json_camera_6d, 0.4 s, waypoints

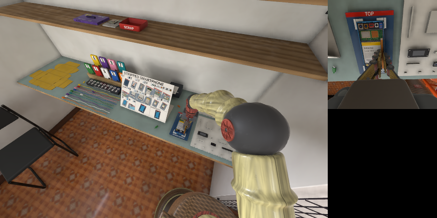R 163 127 876, 0 61 80, 92 30 -23, 5. Camera 1613, 0 -61 -79
{"arm": {"position": [0.163, 0.127, 0.876], "rotation": [0.381, -0.735, 0.561, 0.924, 0.304, -0.229], "gripper": 0.005}}

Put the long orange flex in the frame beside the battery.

{"arm": {"position": [0.163, 0.128, 0.877], "rotation": [0.381, -0.735, 0.561, 0.925, 0.304, -0.229], "gripper": 0.020}}
